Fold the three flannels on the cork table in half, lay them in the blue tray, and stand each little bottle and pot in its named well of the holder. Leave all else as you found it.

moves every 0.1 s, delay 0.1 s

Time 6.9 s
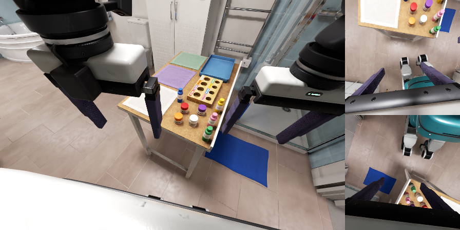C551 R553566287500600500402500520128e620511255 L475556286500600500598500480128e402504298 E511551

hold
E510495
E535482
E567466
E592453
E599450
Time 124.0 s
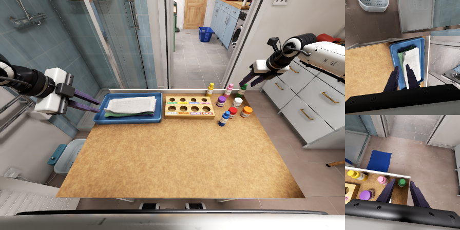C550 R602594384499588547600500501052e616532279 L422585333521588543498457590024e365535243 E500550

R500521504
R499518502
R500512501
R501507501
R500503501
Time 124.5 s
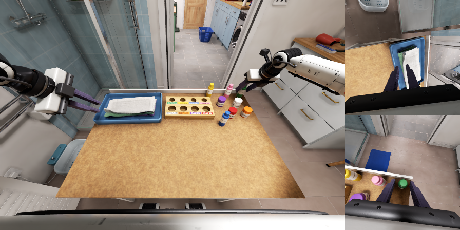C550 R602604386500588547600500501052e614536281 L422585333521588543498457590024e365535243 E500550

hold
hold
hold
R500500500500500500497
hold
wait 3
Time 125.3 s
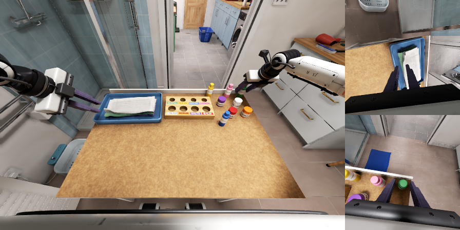C550 R602605387500588547600500501052e614537281 L422585333521588543498457590024e365535243 E500550

R500500500500500500497
hold
R500500500500500500497
hold
R500500499500500500497
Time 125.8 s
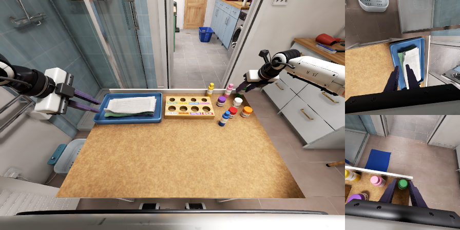C550 R602605387500588547600500501043e614537281 L422585333521588543498457590024e365535243 E500550

hold
R501500500500500500497
hold
R500500500500500500497
hold
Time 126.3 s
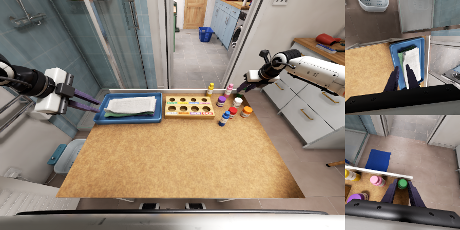C550 R603605386500588547600500501034e614537281 L422585333521588543498457590024e365535243 E500550

R500500500500500500497
hold
R500500500500500500497
hold
R500501500500500500497
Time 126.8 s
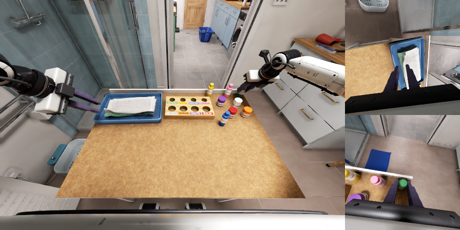C550 R602605386500588547600500501029e614537281 L422585333521588543498457590024e365535243 E500550

hold
R500501500499500500497
hold
hold
R500501500500500500497
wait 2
R500497500
R500493500500501500500e500493501
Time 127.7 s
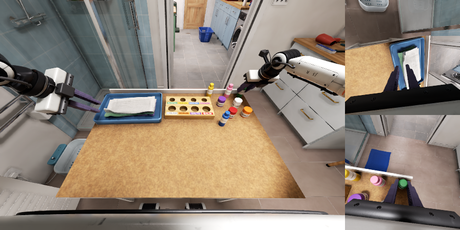C550 R603605387500588547600500501029e614537281 L422585333521588543498457590024e365535244 E500550

R499485500
R499479498500500501500
R499476493
R496475489
R491479485
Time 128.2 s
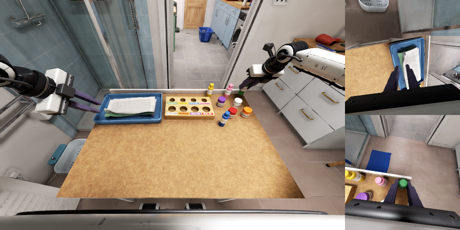C550 R602597385499588547600500501029e615533279 L422586333521588543498457590024e364535243 E500550

R487485484
R482491485
R477496486
R474497488
R472498489
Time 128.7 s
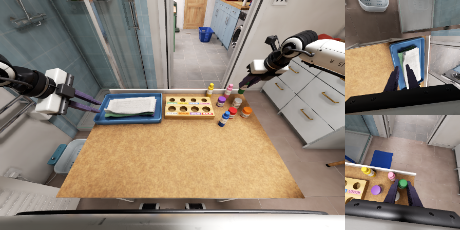C550 R593590377499588547600500501029e620529274 L422586333521588543498457590024e364535243 E500550

R471499490500500500500
R471500492
R472500494
R472500496e492495508
R472500498
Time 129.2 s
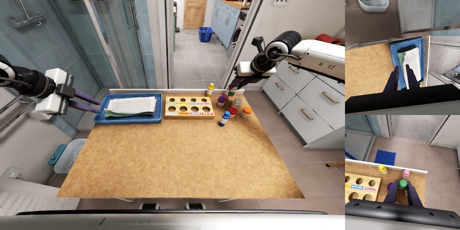C550 R578589372500588547600500500029e618528276 L422586333521588543498457590024e364535243 E500550

R471500499
R471500500
R471500500
R471500501
R471500502
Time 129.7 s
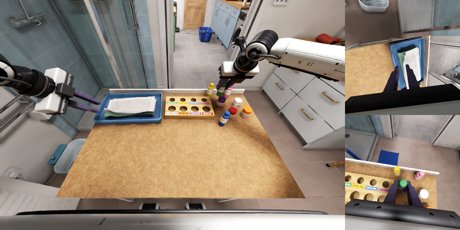C550 R562589371500588547600500500029e611526283 L422585333521588543498457590024e365535243 E500550

R471500502
R471500501
R471500501
R472500501e480495512
R471500501
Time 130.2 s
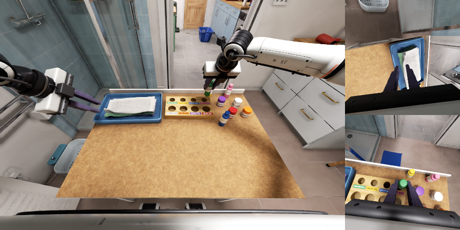C550 R545589372500588547600500500029e601526290 L422585333521588543498457590024e365535244 E500550

R471500500
R471500500
R471500500
R471500500
R471500500
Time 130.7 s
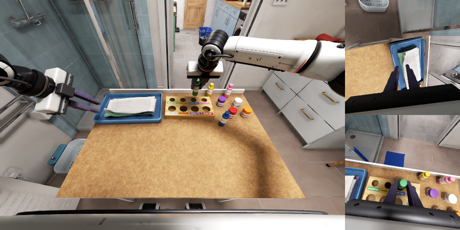C550 R529589372499588547600500500029e590525296 L422585333521588543498457590024e364535244 E500550

R471500500
R471500500
R472500500
R472500500
R471502500
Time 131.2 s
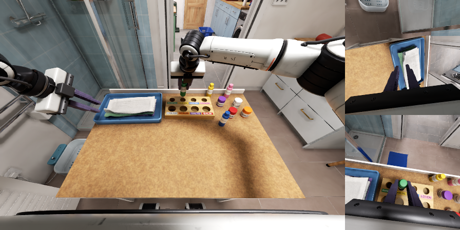C550 R513589372500588547600500500029e576525300 L422585333521588543498457590024e365535244 E500550

R472505500
R479510500
R487513500
R494511500
R498508500
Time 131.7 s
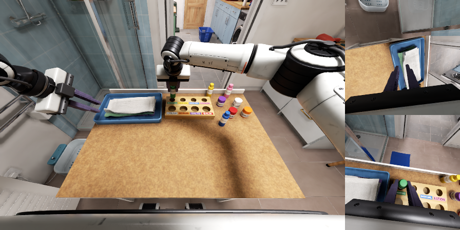C550 R500593372500588547600500500029e565528302 L422585333521588543498457590024e365535244 E500550

hold
R501501500
hold
R500500500
hold
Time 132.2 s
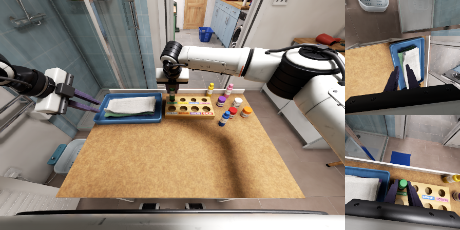C550 R500596372499588547600500501029e564529302 L422585333521588543498457590024e365535243 E500550

R500500499
R500501497500500499500
R500501497
R500501498
R500500499
hold
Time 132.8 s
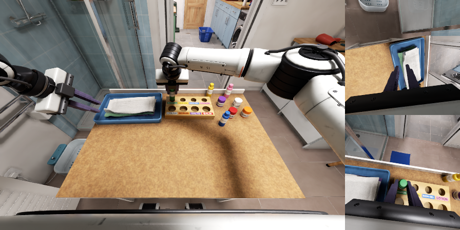C550 R500596371500588547600500500029e564529302 L422585333521588543498457590024e365535243 E500550

hold
hold
R500500500
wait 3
R500501500
R500503500
R500504500
R500504500
R500504500
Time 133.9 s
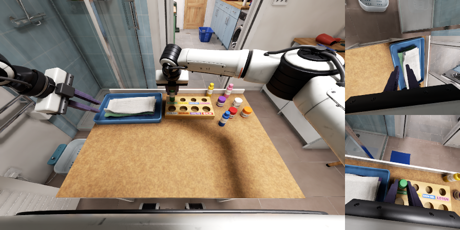C550 R500597371500588547600500501029e564530302 L422585333521588543498457590024e365535243 E500550

R500505500
R500505500
R500505500
R500505500
R500505500
